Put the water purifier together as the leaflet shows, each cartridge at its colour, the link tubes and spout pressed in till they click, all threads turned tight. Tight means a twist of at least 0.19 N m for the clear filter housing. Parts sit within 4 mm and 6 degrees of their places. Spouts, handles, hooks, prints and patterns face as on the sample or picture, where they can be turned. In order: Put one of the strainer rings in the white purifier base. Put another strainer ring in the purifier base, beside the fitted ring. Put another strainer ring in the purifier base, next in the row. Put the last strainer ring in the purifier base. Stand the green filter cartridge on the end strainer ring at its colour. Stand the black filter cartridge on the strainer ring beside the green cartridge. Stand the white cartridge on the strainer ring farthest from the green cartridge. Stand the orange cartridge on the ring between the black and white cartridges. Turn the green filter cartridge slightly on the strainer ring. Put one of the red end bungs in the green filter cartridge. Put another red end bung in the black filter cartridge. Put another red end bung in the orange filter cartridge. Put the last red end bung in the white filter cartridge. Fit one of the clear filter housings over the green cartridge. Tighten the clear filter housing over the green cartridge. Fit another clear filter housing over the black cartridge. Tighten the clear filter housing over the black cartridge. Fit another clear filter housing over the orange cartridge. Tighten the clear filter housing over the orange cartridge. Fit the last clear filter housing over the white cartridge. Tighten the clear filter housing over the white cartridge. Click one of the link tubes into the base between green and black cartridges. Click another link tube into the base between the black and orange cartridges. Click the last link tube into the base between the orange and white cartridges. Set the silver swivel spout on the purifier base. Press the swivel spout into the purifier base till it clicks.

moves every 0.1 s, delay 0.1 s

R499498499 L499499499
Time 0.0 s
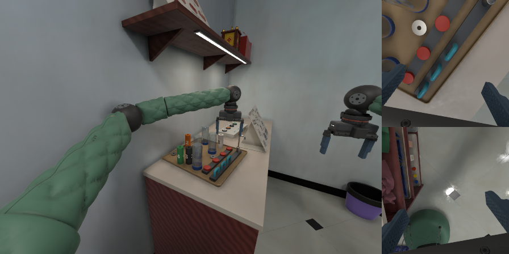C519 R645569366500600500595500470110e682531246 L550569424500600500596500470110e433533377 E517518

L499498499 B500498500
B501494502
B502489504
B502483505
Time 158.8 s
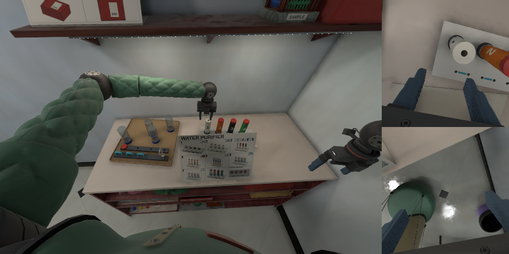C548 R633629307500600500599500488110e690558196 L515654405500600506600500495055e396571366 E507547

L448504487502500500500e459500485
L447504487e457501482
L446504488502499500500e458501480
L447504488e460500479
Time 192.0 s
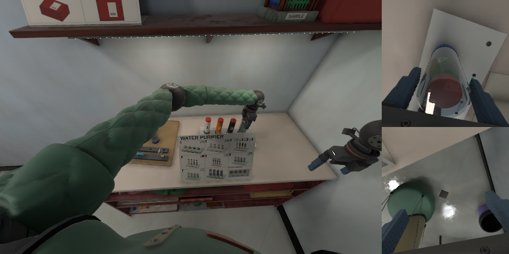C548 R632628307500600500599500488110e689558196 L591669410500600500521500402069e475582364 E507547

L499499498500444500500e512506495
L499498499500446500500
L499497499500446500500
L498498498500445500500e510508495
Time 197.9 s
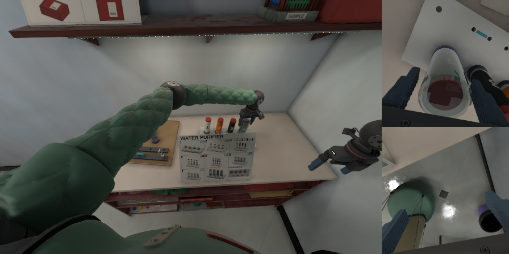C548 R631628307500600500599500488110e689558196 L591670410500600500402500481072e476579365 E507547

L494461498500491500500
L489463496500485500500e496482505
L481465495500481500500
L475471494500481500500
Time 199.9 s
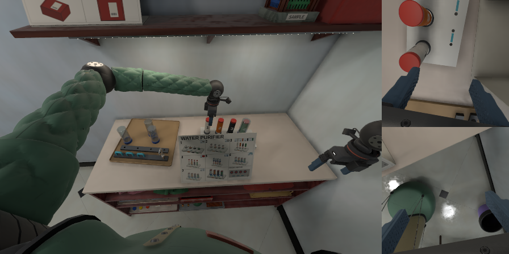C548 R632628307500600500599500488110e690558196 L523648397500600501491501400072e400563368 E507547

L451502497499482501500
L453502497499481501500e465502487
L458502497500481500500e471501488
L459502499500482500500e471501487
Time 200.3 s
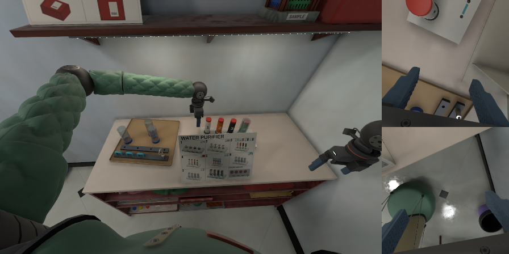C548 R633628307500600500599500488110e690558196 L503649396500600500520500402072e383564362 E507547

L458502499500481500500e472503486
L460501499500482500500e471501485
L458502499500481500500
L457502500500481500500
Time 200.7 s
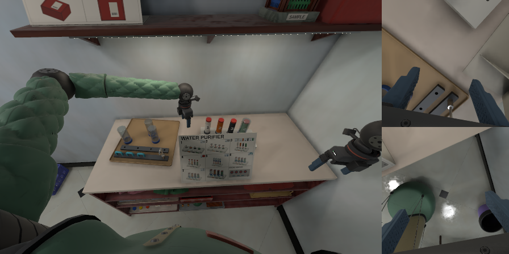C548 R633629307500600500599500488110e690558196 L486650396500600500546500411072e368564354 E507547

L458502501500482500500
L457501502500482500500e474501482
L457501502500482500500e475498482
L456502502500481500500
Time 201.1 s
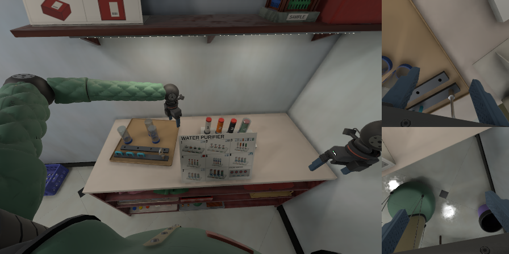C548 R633628308500600500599500488110e691558196 L468652397500600500569500427072e355564345 E507547

L456502502500481500500
L456502502500482500500
L457503503500481500500e480501481
L460505502500481500500e484499484
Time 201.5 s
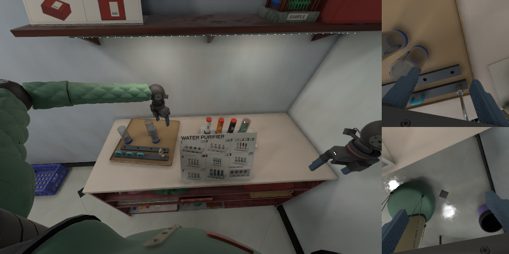C548 R633628308500600500599500488110e691558196 L449653398500600500586500450072e343564334 E507547

L464509502500481500500
L469512502500482500500
L477516502500485500500
L485518501500489500500
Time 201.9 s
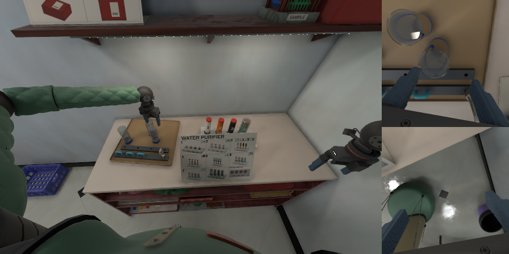C548 R634628308500600500599500488110e691558196 L435658400500600500597500475072e337566328 E507547

L493512499500494500500
hold
hold
hold
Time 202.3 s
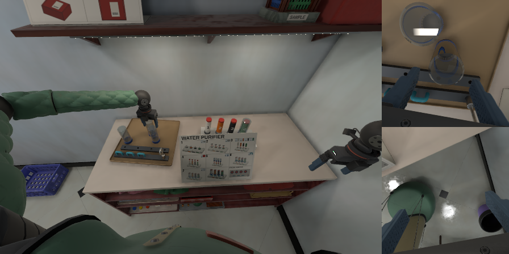C548 R633629308500600500599500488110e691558196 L433662400500600500599500483072e337567327 E507547

L499509500
L499521500
L499527500e510511509
L500526499e510510509
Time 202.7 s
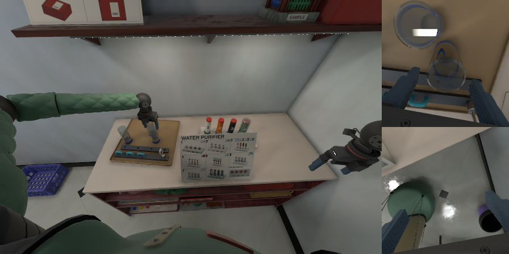C548 R633628308500600500599500488110e691558196 L433670400500600500599500483072e338570329 E507547

L500522499
L499517499
L499509499
hold
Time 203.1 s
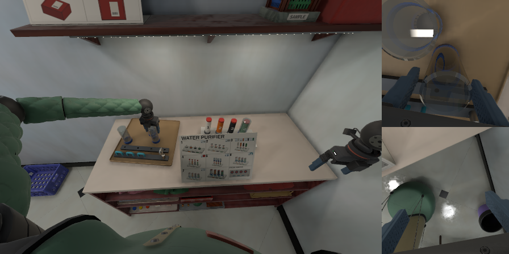C548 R633628308500600500599500488110e691558196 L433678400500600500599500483072e340573329 E507547

hold
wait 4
L498499499
hold
hold
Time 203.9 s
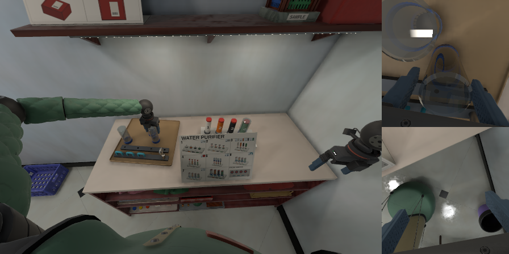C548 R633628308500600500599500488110e691558196 L433678400500600500599500483072e340573329 E507547

hold
L499499500500500500470
hold
hold
hold
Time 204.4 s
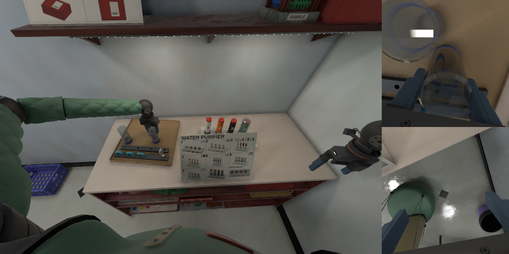C548 R633628308500600500599500488110e691558196 L433678401500600500599500483057e340573330 E507547

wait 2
L499484499500498500500
L501468499500495500500
L506455499500491500500e499484502
L511450497500488500500e502483505
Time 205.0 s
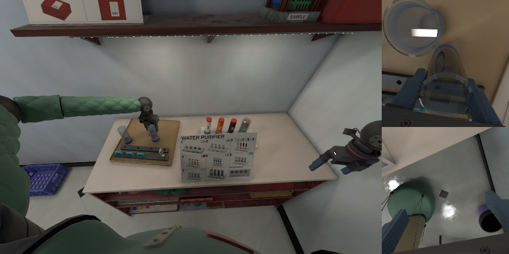C548 R634628308500600500599500488110e691558196 L434669400500600500599500488057e339569328 E507547

L520448497500487500500e506485509
L528453496500486500500e513489515
L536462496500485500500e519490521
L542467497500484500500e524493525
